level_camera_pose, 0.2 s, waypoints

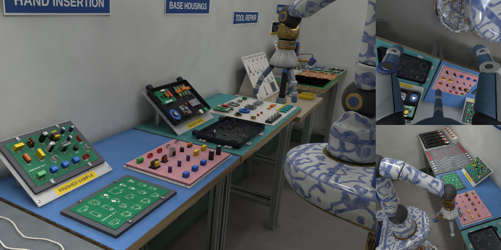R 330 282 1262, 0 100 0, -64 0 -77, 142, tips 0 -82 147, 71 41 147, -71 41 147. Base. Camera 510, 2 31 95, 100 -5 0
R583570566500600500436500423142t500500500i500500500m500500500 B500500500

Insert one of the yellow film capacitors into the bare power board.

R583570565500600500436500423142 B513549499
